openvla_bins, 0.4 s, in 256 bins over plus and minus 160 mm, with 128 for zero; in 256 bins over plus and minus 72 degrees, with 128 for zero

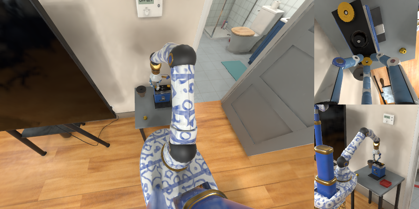R -8 -146 862, 1 56 83, -67 62 -41, 20, tips 0 -17 146, 17 9 146, -15 9 146. Base. Camera 1477, 0 -56 -83

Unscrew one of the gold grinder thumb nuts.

128 128 128 127 84 63 13 128 116 133 143 135 135 113 136 136 128 128 128
